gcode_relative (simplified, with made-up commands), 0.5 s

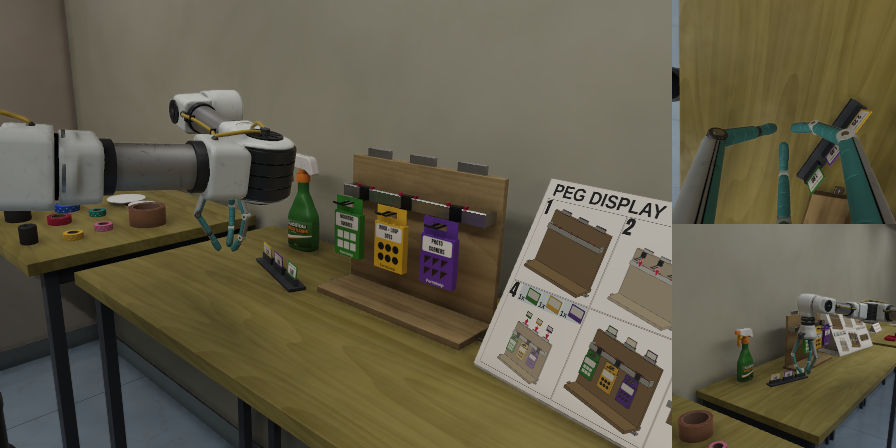R 536 71 89, 0 0 -100, 97 -25 0, 25, tips 0 -19 200, 16 9 200, -17 9 200. Base. Camera -72 -1003 485, 63 73 -27, 76 -65 1

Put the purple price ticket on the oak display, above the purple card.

G91 G1 X1.3 Y-1.1 Z-0.6 A0.0 B0.0 C0.0 S24.4
M100 (base) 94.9 -23.8 0.1
